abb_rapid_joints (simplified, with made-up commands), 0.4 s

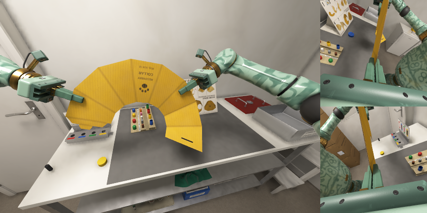R joints 101 52 -81 80 -60 93 -82, 507 -177 368, -11 87 -47, 98 1 -20, 1. L joints 114 53 -101 80 -48 90 -87, 506 188 373, -9 -88 -47, -98 0 20, 1. Torso joints 373. Base. Camera 142 -17 549, 82 -16 -55, -20 -98 0
T_ROB_R: MoveAbsJ [101.2,51.5,-81.5,79.8,-59.9,93.2,-82.0], v10, fine, tool0;
T_ROB_R: g_MoveTo 0.8;
T_ROB_L: MoveAbsJ [114.1,52.5,-100.7,79.7,-47.6,89.5,-87.4], v10, fine, tool0;
T_ROB_L: g_MoveTo 0.7;
Set_torso [372.6];
Set_base [0.0,0.0,0.0];

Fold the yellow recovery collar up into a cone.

T_ROB_R: MoveAbsJ [103.1,59.0,-81.9,93.6,-59.1,79.8,-58.8], v150, fine, tool0;
T_ROB_R: g_MoveTo 0.0;
T_ROB_L: MoveAbsJ [113.8,52.7,-100.6,79.8,-47.4,89.4,-87.7], v10, fine, tool0;
T_ROB_L: g_MoveTo 0.2;
